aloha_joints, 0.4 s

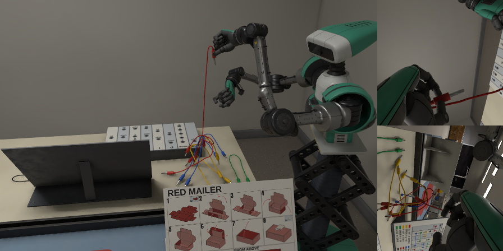R joints 54 41 -40 108 94 -52 -100, 540 -18 265, 75 47 -48, -51 86 3, 18, tips 17 24 107, 17 70 108, 6 44 75, -10 40 66, -21 39 60. L joints 90 28 -27 96 66 -89 -56, 562 121 551, 84 5 -54, -7 100 -1, 1, tips 17 -34 106, 19 -56 108, 6 -45 62, -11 -43 56, -22 -42 51. Torso joints 263. Base. Camera 472 1403 924, 12 -87 -48, -99 -14 0
[1.572, 0.492, -0.463, 1.678, 1.156, -1.549, -0.977, 0.01, 0.017, -0.034, 0.106, 0.019, -0.056, 0.108, 0.006, -0.045, 0.062, -0.011, -0.043, 0.056, -0.022, -0.042, 0.051, 0.935, 0.715, -0.703, 1.877, 1.642, -0.906, -1.744, 0.19, 0.017, 0.024, 0.107, 0.017, 0.070, 0.108, 0.006, 0.044, 0.075, -0.010, 0.040, 0.066, -0.021, 0.039, 0.060, 0.263, 0.000, 0.000, 0.000]

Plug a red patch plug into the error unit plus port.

[1.580, 0.482, -0.463, 1.659, 1.152, -1.526, -1.008, 0.00, 0.019, -0.052, 0.096, 0.022, -0.040, 0.098, 0.006, -0.044, 0.063, -0.011, -0.043, 0.056, -0.022, -0.042, 0.051, 0.942, 0.672, -0.708, 1.834, 1.681, -0.932, -1.824, 0.19, 0.017, 0.024, 0.107, 0.016, 0.070, 0.108, 0.006, 0.044, 0.075, -0.010, 0.040, 0.065, -0.021, 0.039, 0.060, 0.263, 0.000, 0.000, 0.000]
